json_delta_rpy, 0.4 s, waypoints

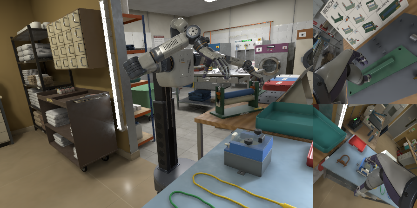R 517 -343 324, 0 0 -100, 100 0 0, 96, tips 15 -12 123, 21 106 124, 4 106 125, -13 107 122, -28 104 102. L 425 715 82, 0 0 -100, -100 4 0, 36, tips 15 -22 124, 24 -72 126, 6 -73 125, -10 -40 66, -21 -39 59. Base. Camera 912 -1177 444, -66 70 -26, 74 67 -8

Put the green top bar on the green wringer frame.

{"right": {"position": {"x": 0.1, "y": 3.1, "z": 0.9}, "rotation": {"roll": -0.2, "pitch": 0.0, "yaw": 0.0}, "thumb": {"thumb_x": -0.1, "thumb_y": 0.0, "thumb_z": 0.0}}, "left": {"position": {"x": -0.2, "y": 5.3, "z": -51.3}, "rotation": {"roll": -0.1, "pitch": 0.0, "yaw": 0.5}, "index": {"index_x": 0.0, "index_y": 0.7, "index_z": 0.0}, "middle": {"middle_x": -0.4, "middle_y": 0.5, "middle_z": 0.0}, "ring": {"ring_x": -0.1, "ring_y": -0.2, "ring_z": 0.0}, "little": {"little_x": 0.2, "little_y": 0.1, "little_z": 0.0}}, "base": {"forward": 0.0, "left": 0.5, "turn_left": 0.0}}
